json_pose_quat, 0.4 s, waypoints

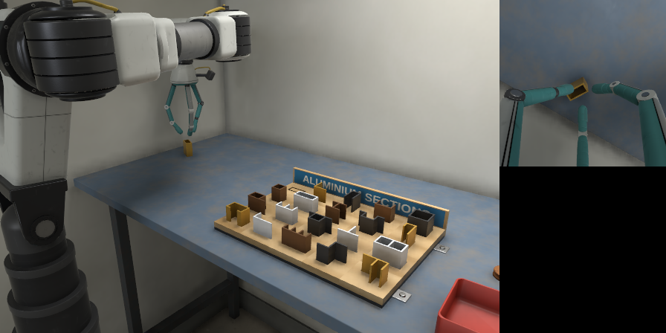R 543 241 884, -1 0 -100, -99 -12 1, 33, tips 0 -23 200, 20 12 200, -20 11 200. Base. Camera -178 -761 1217, 66 67 -35, 71 -71 -2
{"arm": {"position": [0.543, 0.241, 0.884], "rotation": [0.004, 0.750, -0.662, -0.002], "gripper": 0.033, "thumb": [0.000, -0.023, 0.200], "index": [0.020, 0.012, 0.200], "middle": [-0.020, 0.011, 0.200]}, "base": [0.000, 0.000, 0.000]}

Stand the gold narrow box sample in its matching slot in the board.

{"arm": {"position": [0.544, 0.244, 0.842], "rotation": [0.001, 0.745, -0.667, 0.001], "gripper": 0.032, "thumb": [0.000, -0.022, 0.200], "middle": [-0.019, 0.012, 0.200]}}
